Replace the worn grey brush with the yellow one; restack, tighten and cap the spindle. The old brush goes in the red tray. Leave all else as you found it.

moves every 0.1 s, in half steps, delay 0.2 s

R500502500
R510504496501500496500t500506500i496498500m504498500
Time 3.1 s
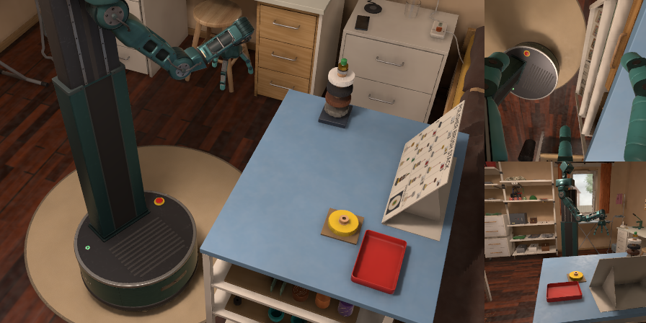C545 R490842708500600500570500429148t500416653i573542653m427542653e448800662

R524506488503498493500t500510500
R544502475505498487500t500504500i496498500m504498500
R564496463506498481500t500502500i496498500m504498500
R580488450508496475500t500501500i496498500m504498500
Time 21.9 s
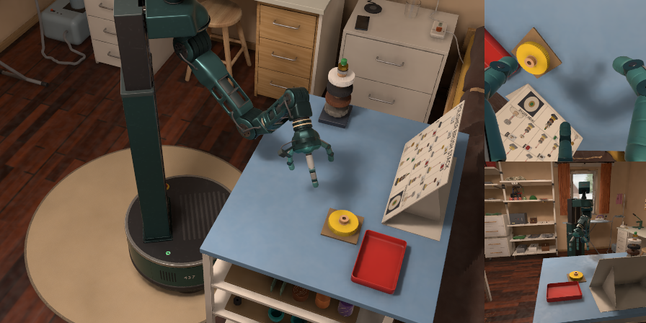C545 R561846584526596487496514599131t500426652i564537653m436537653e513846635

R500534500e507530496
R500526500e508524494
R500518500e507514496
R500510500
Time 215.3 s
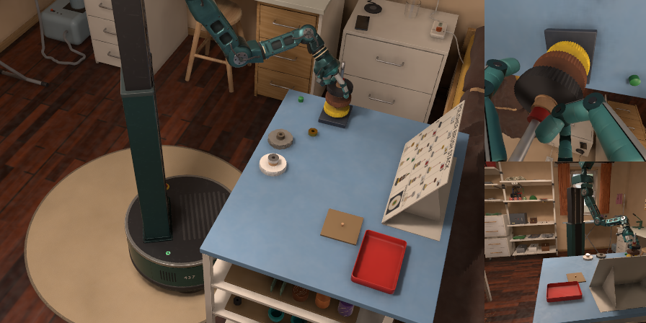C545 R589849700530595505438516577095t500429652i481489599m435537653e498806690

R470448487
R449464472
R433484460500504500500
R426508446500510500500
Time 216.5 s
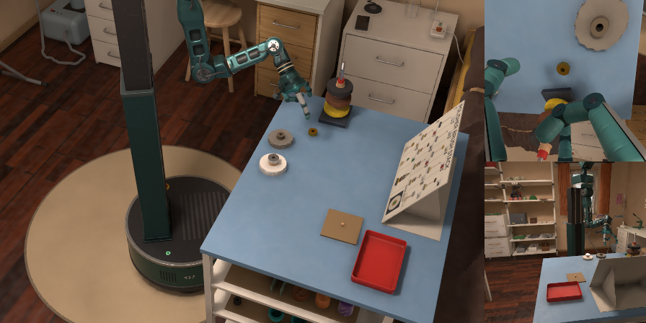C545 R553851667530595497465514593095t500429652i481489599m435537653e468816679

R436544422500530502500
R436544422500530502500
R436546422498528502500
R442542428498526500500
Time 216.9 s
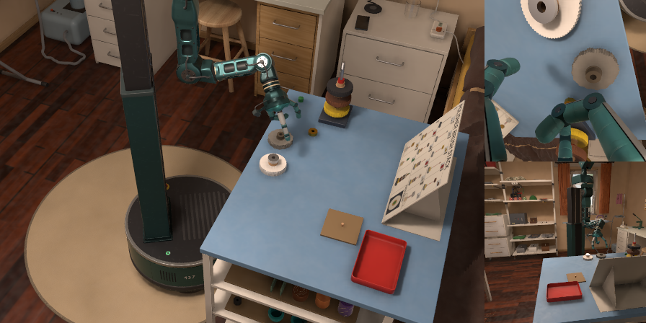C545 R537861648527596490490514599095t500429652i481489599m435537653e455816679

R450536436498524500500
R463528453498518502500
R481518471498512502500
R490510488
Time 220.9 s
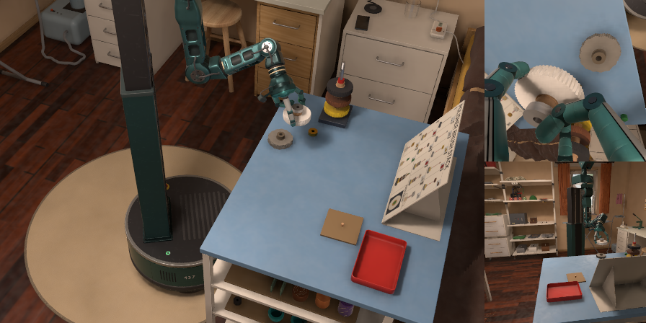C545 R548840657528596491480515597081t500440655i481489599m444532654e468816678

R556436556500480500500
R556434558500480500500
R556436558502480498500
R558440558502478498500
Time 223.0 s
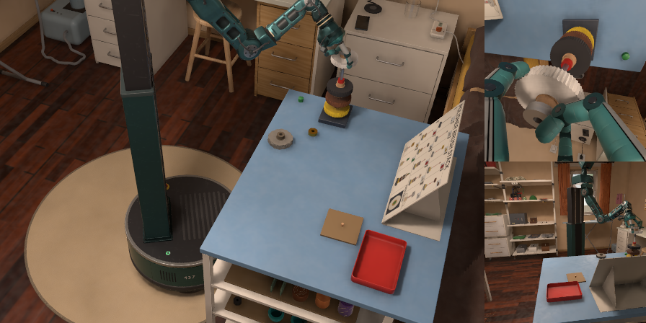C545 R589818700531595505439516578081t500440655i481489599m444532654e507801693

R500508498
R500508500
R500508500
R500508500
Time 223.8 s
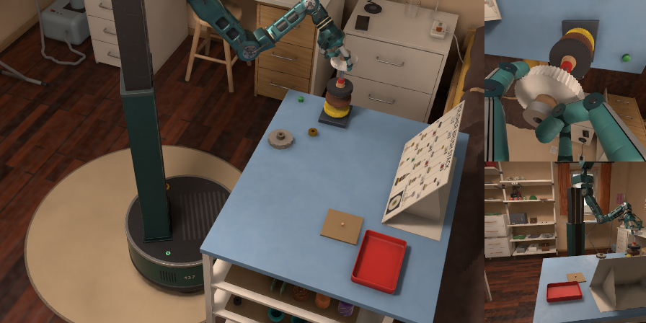C545 R590821700530595505439516578081t500440655i481489599m444532654e506801693

hold
R498514500
R498528500
R498534500
R500530500
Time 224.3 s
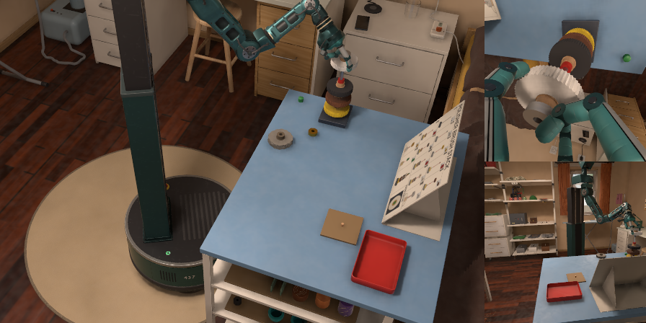C545 R589822700531595505439516578081t500440655i481489599m444532654e505802693

R500520500
hold
hold
hold
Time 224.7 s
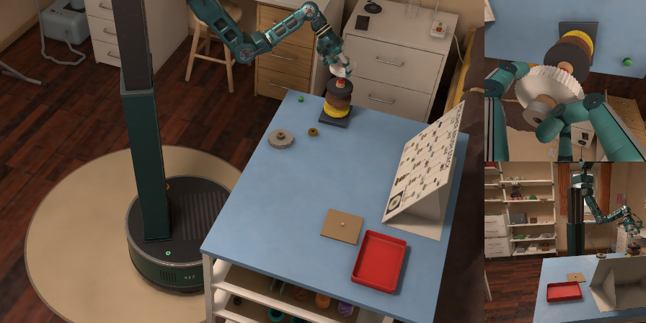C545 R589827700530595505439516578081t500440655i481489599m444532654e503803692

R500506500
R500514502
R500522500
R500526500
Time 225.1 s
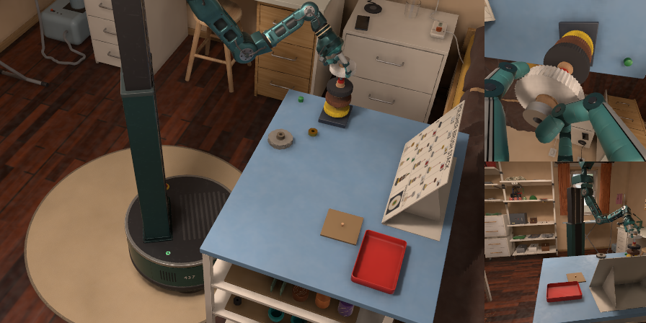C545 R589828700531595505439516578081t500440655i481489599m444532654e503803692

R500536500
R498544500
R498534500500498500500
R500522500
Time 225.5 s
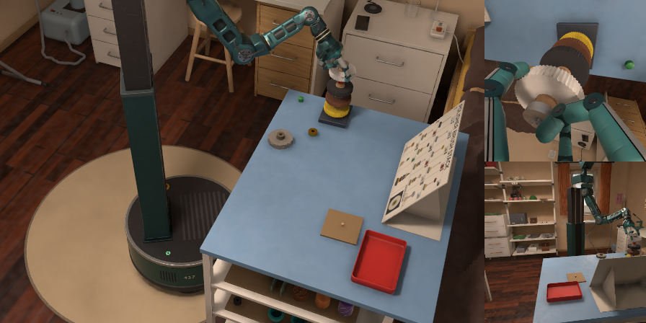C545 R589835700530595505439516578081t500440655i481489599m444532654e501805691

hold
hold
hold
hold
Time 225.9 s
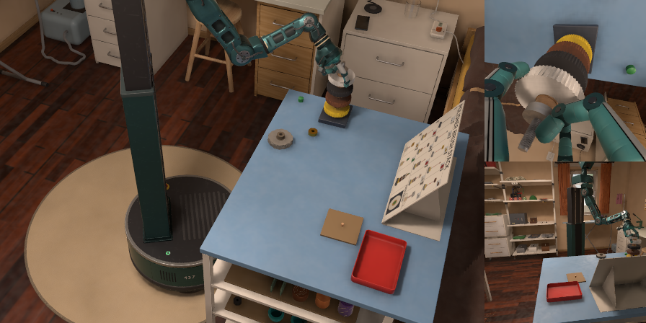C545 R589838700530595505438516577081t500440655i481489599m444532654e500805691

Rt500491497m493504500
Rm492505499
Rt500491497m491505498
R500504500t500491496m491505498
Rt500497498m497502499
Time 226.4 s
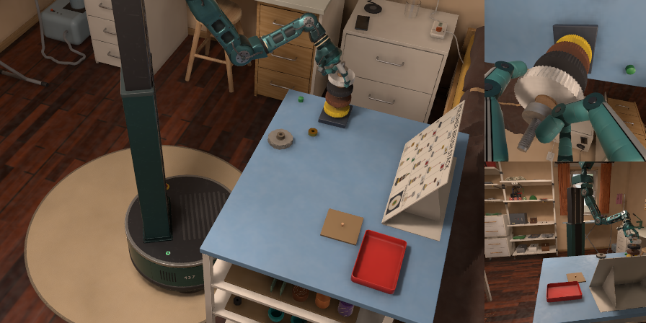C545 R589839700530595505438515577087t500435653i481489599m440535654e500805691

Rt500501500
Rt500504501m502499500
Rt500502501
Rt500500501
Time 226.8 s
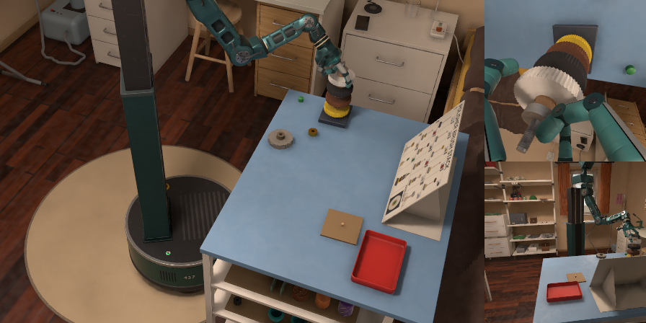C545 R589839700530595505438515577095t500430651i481489599m434538653e500805691

Rt500498501
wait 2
R500484500
R500464500
R500444500
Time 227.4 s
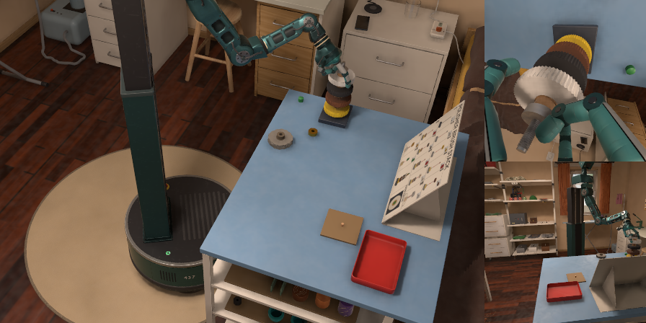C545 R589837700530595505438516577095t500429652i481489599m435538653e500805691

R502430500
R502426500
R500432500
R500450500
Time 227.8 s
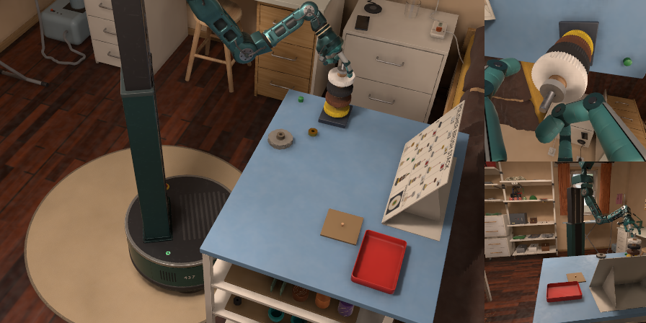C545 R589823700531595505438516577095t500429652i481489599m435538653e505802692

R500470500
R500486500
hold
hold
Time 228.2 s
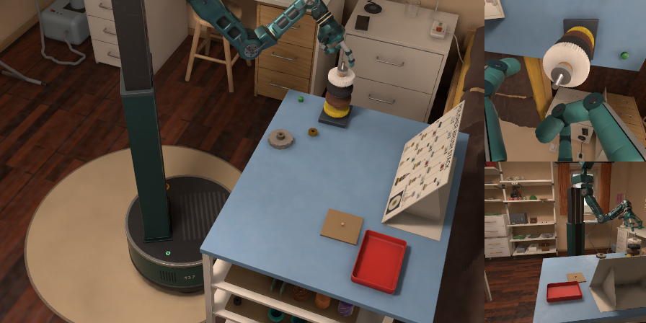C545 R589815700531595505438516577095t500429652i481489599m435538653e508800693

hold
R501502480t500496501i531518546m504498500
R501502456t500502501i548528554m509495500
R500504428t500503500m510494499
R501504406m510495500
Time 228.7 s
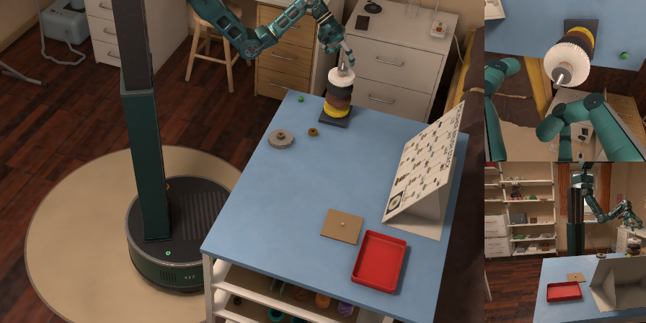C545 R589815698530595505438516577094t500428652i483490607m436537653e508800693

R497510402500500502500m510494500
R493522412500500504500t500504499m511494500
R486548438498498508500t500509500m510494500
R477574463496498512500t500514500m510494500
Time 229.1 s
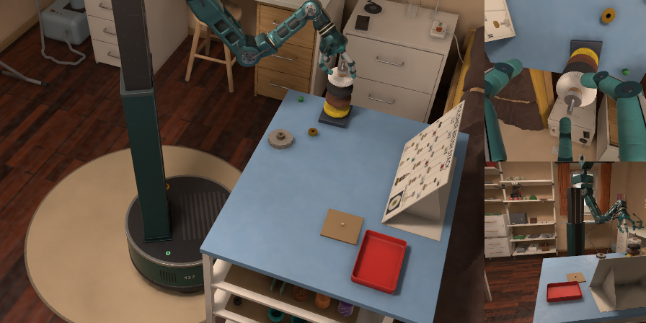C545 R589815680530595505438515577091t500432653i528516653m447530653e507802684

R470590489496498514500t500517500m510494500
R468596503496498516500t500514500m510494500
R466600509497498518500t500512500m510494500
R466600511497498518500t500512500m504497500
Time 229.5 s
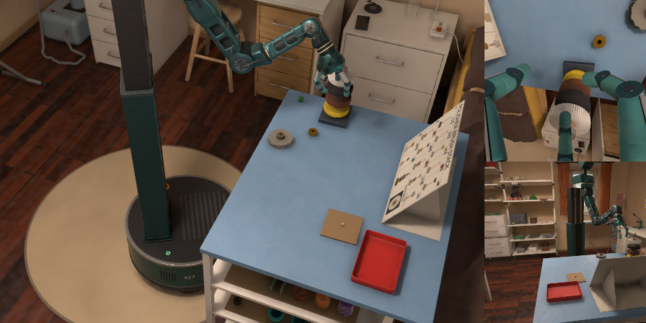C545 R583832671520598504435510576071t500448652i529517653m461522653e500807680

R468602511496496516500t500512500m504497500
R470600509496496516500t500502500i497498499m504498499
R472596507498498514500t500507498i488493496m515492496
R478586507498498510500t500501500i500500499m501500500
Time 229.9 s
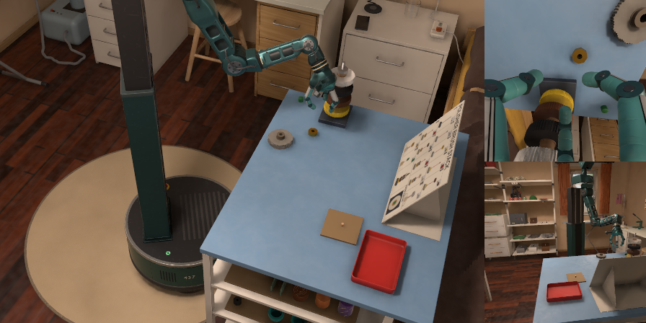C545 R576854673507600501433504574056t500462652i529517653m468518653e495809681

R488564504t500509498i494496497m507496498
R496540502500500502500t500501501i507504502m494503502
R500520500
hold
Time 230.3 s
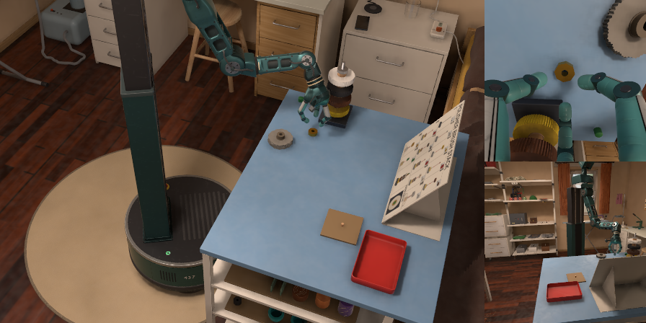C545 R571870674500600500432500573043t500467651i524514650m475514651e494809681

hold
hold
R502516500
R502532500
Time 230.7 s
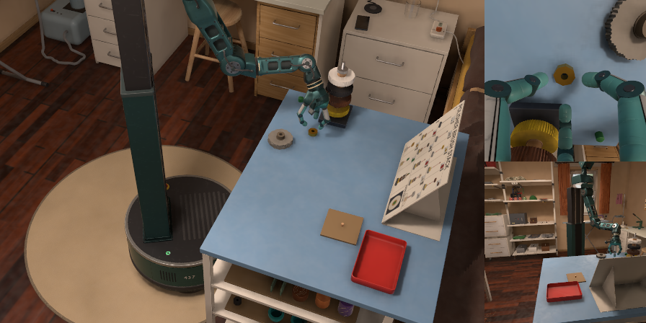C545 R572871674500600500432500573051t500466652i529517652m471517652e494809681

R502546498
R502552498
R502544500
R502528500
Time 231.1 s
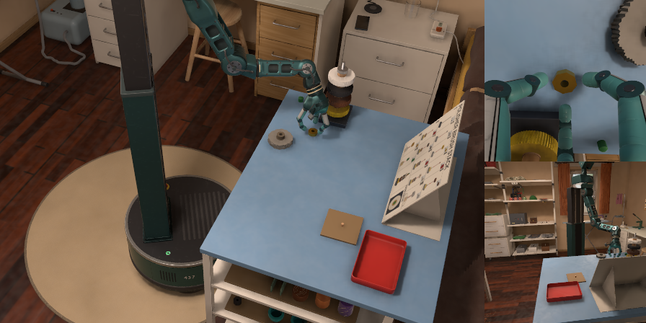C545 R572878674499600500432500573051t500466652i529517652m471517652e495809681

R500514500
hold
hold
Rt500506500i495497500m505497500
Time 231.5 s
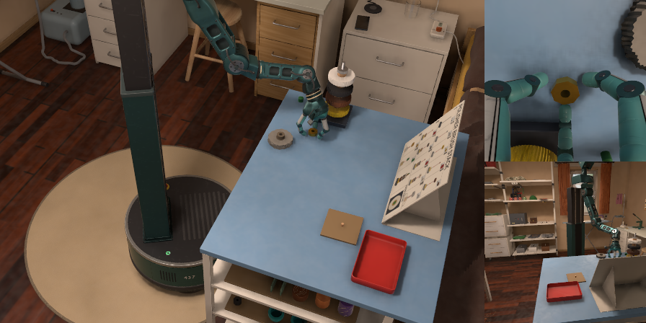C545 R572883674500600500432500573051t500466652i529517652m471517652e497808681

Rt500511500i490494500m510494500
R502504500t500512500i490494500m510494500
Rt500503500i498499500m502499500
Rt500506498i492496497m508495497
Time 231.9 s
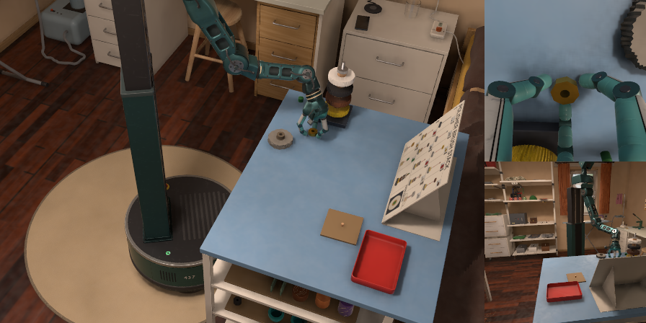C545 R572883674500600500432500573034t500475653i522513653m478513653e497808681

Rt500512494i483490491m516491491
Rt500519491i476486487m524486487
Ri478487488m522487488
Rt500517492i479488488
Rm521488489
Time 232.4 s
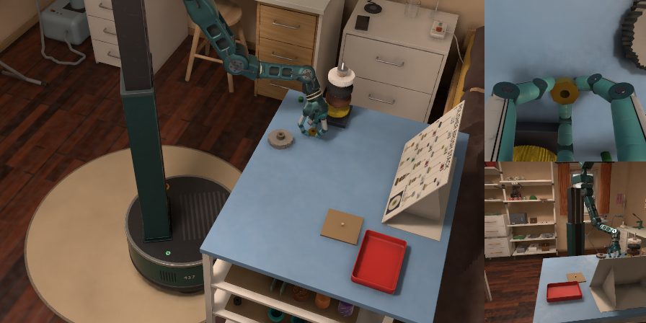C545 R572883674500600500432500573030t500476652i520512652m480512652e497808681

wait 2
R500482500
R500458500
R502434502500498500500
R504416504500494500500
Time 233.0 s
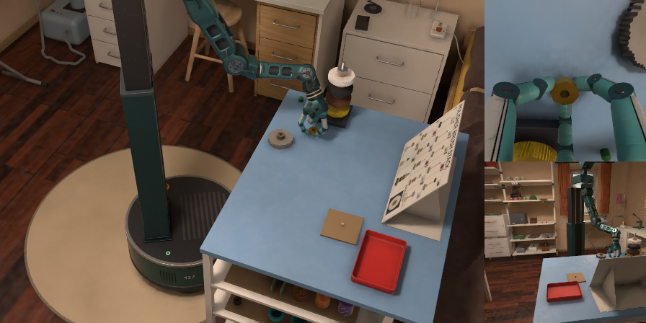C545 R572879674500600500432500573030t500476652i520512652m480512652e495808681

R506406506500488500500
R508402508500482502500
R510398510500476502500
R514394512500474500500
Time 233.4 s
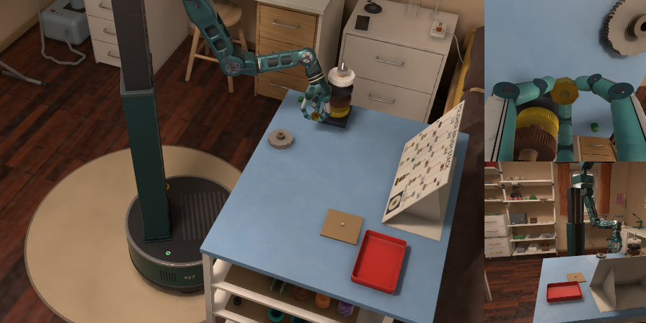C545 R573858675500600500426500567030t500476652i520512652m480512652e494809681

R514394512500472500500
R514394514500472502500
R514396514500472502500
R516396516500472500500
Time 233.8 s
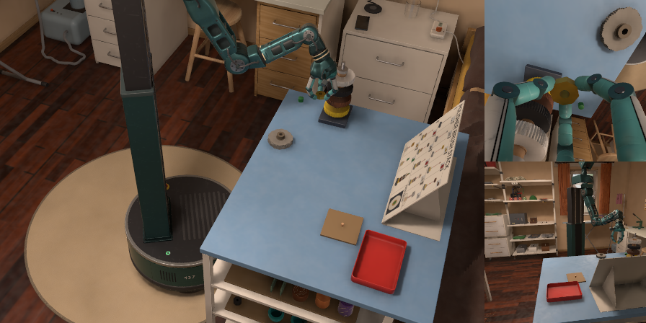C545 R575838677500600500415501553030t500476652i520512652m480512652e498807681

R525408525502472500500
R537424539502470502500
R548448553500472502500
R554472562500474500500i480487489m520487489
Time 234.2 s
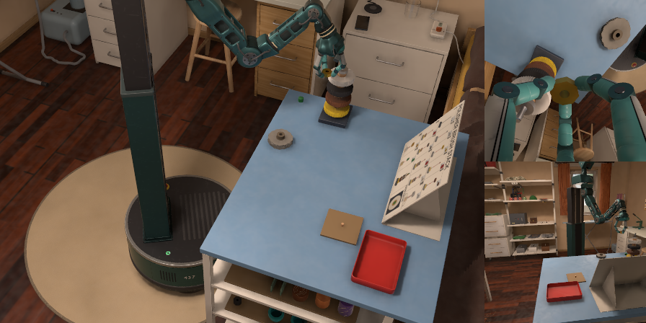C545 R580816682500600500406500533030t500476652i520512652m480512652e509801683

R556484566500476500500
R552492560500480500500i480487489m520487489
R543510547502484498500t500518492i480487489m520487489
R529528533502490498500i480487489m520487489
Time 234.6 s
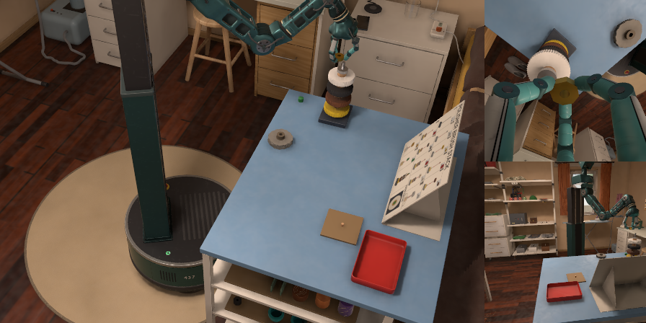C545 R593810697499600499401499513030t500476652i520512652m480512652e521789690

R514534514500496498500i480487489m520487489
R504530504500498498500i480487489m520487489
R500520500i480487489m520487489
Ri480487489m520487489
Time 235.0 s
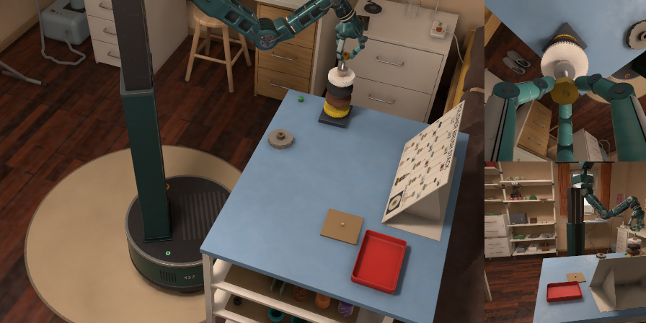C545 R597815702499600499400499508030t500477652i520512652m480512652e522788691

Ri480487489m520487489
Ri480487489m520487489
R500502500i480487489m520487489
R500504500i480487489m520487489
R500506500i480487489m519486489
R500508500i480487489m519486489
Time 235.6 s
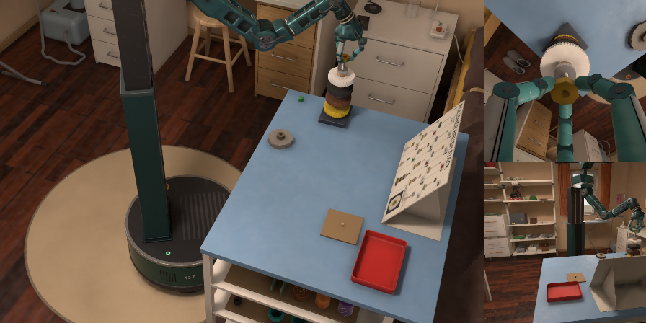C545 R597816702500600500400500507030t500477652i520512652m480512652e521789691

R500508500i481487489m519486489
R500508500i481487489m519486489
R500508500i481487489m519486489
R500510500i481487489m519486489
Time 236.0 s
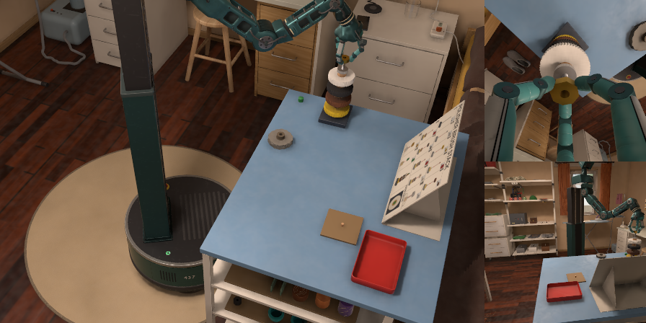C545 R597818702500600500400500507030t500477652i520512652m480512652e521790691

R500508500i481486489m519486489
R500506500i481486489m519486489
Ri481486489m519486489
Ri481486489m519486489
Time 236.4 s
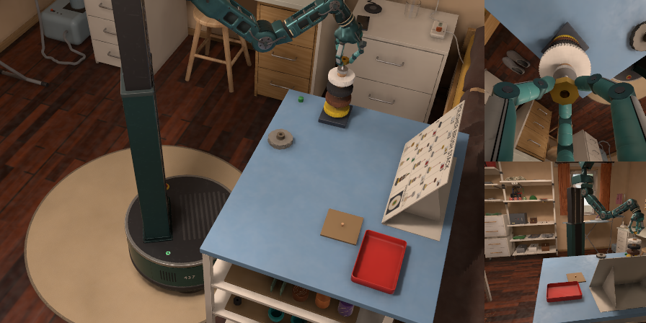C545 R597819702500600500400500507030t500477652i520512652m480512652e520790691

Ri481486489m519486489
R500502500i481486489m519486489
R500512500i481486488m519486489
R500522500i481486488m519486489
R498522500t500518491i481486489m519486489
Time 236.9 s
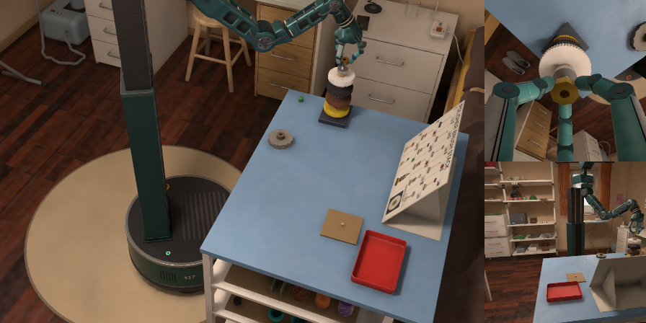C545 R597820702500600500400500507030t500477652i520512652m480512652e520790691

R498518500i481486489m519486489
R500510500i481486489m519486489
Ri481486489m519486489
Ri481486489m519486489
